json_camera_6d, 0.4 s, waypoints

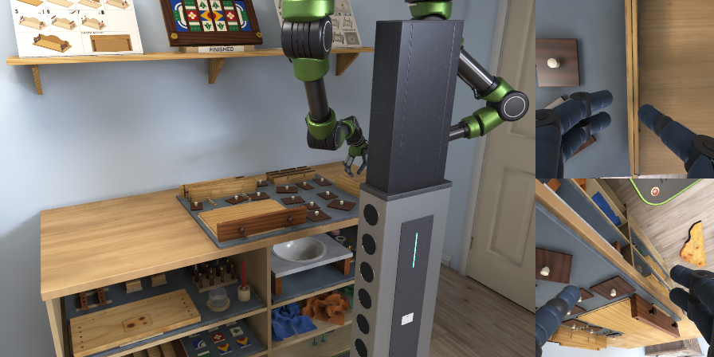R 391 48 1645, -49 81 32, -8 32 -94, 84, tips 0 -51 145, 12 50 147, -12 50 147. L 385 -29 1916, -5 87 50, 94 -13 32, 24, tips 0 21 145, 12 -20 147, -12 -20 147. Base. Camera 723, -1 -95 -32
{"right": {"position": [0.391, 0.048, 1.645], "rotation": [0.869, 0.486, 0.095, -0.076, 0.321, -0.944], "gripper": 0.084, "thumb": [0.000, -0.051, 0.145], "index": [0.012, 0.050, 0.147], "middle": [-0.012, 0.050, 0.147]}, "left": {"position": [0.385, -0.029, 1.916], "rotation": [-0.343, -0.484, 0.805, 0.938, -0.127, 0.324], "gripper": 0.024, "thumb": [0.000, 0.021, 0.145], "index": [0.012, -0.020, 0.147], "middle": [-0.012, -0.020, 0.147]}, "base": [0.000, 0.000, 0.000]}

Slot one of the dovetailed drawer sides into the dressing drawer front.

{"right": {"position": [0.393, 0.048, 1.648], "rotation": [0.867, 0.490, 0.096, -0.074, 0.317, -0.945], "gripper": 0.084, "thumb": [0.000, -0.052, 0.146], "index": [0.012, 0.050, 0.147], "middle": [-0.012, 0.050, 0.147]}, "left": {"position": [0.388, -0.029, 1.918], "rotation": [-0.343, -0.483, 0.806, 0.938, -0.121, 0.326], "gripper": 0.024, "thumb": [0.000, 0.021, 0.146], "index": [0.012, -0.020, 0.147], "middle": [-0.012, -0.020, 0.147]}, "base": [0.000, -0.001, -0.001]}
